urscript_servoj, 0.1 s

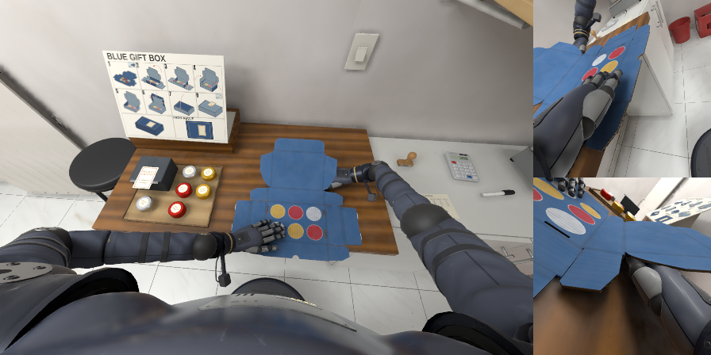R joints 45 18 -47 22 112 -74 -116, 555 -167 821, 1 36 -93, 3 93 36, 29, tips 55 104 74, 27 143 97, 4 153 102, -18 145 98, -40 122 85. L joints 23 48 -87 110 -3 -18 46, 286 52 824, 2 -25 -97, -54 81 -23, 31, tips 55 -104 75, 27 -144 96, 5 -156 97, -17 -148 93, -40 -123 83. Torso joints 847. Base. Head 7 57. Camera 118 8 1545, 54 6 -84, 11 -99 0
servoj([0.7816, 0.3150, -0.8186, 0.3904, 1.9582, -1.2982, -2.0271]) # right
rq_move(177) # right
set_thumb([0.055, 0.104, 0.074]) # right
set_index([0.027, 0.143, 0.097]) # right
set_middle([0.004, 0.153, 0.102]) # right
set_ring([-0.018, 0.145, 0.098]) # right
set_little([-0.040, 0.122, 0.085]) # right
servoj([0.3972, 0.8434, -1.5197, 1.9230, -0.0511, -0.3124, 0.7980]) # left
rq_move(173) # left
set_thumb([0.055, -0.104, 0.075]) # left
set_index([0.027, -0.144, 0.096]) # left
set_middle([0.005, -0.156, 0.097]) # left
set_ring([-0.017, -0.148, 0.093]) # left
set_little([-0.040, -0.123, 0.083]) # left
set_torso([0.847])
set_base([0.000, 0.000, 0.0000])
set_head([0.1150, 0.9965])

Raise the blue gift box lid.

servoj([0.8056, 0.3157, -0.8304, 0.3996, 1.9428, -1.3402, -2.0198]) # right
rq_move(178) # right
servoj([0.4593, 0.8262, -1.5827, 1.9120, 0.0208, -0.3594, 0.7877]) # left
rq_move(180) # left
set_thumb([0.056, -0.103, 0.075]) # left
set_index([0.027, -0.143, 0.096]) # left
set_middle([0.003, -0.152, 0.101]) # left
set_ring([-0.020, -0.146, 0.094]) # left
set_head([0.1134, 0.9954])
